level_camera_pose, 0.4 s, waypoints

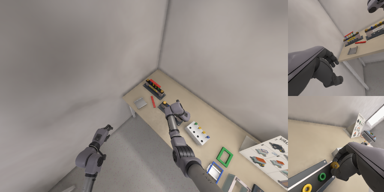R 348 862 244, 0 100 0, 96 0 -28, 19, tips 13 31 124, 22 64 125, 5 66 124, -12 43 55, -28 40 51. L -256 759 100, 9 94 33, -24 34 -91, 38, tips 15 -20 125, 23 -73 125, 5 -73 125, -11 -40 66, -27 -37 59. Base. Head 0 62. Camera 968, 0 88 47, 100 0 0
R587715311500600500596500472019t500500500i500500500m500500500r500500500l500500500 L436690275509594533476534409038t500500500i500500500m500500500r500500500l500500500 B500500500 E500500

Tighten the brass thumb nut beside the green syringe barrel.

R587715311500600500594500467004t512537481i498482493m500483493 Lm500499500
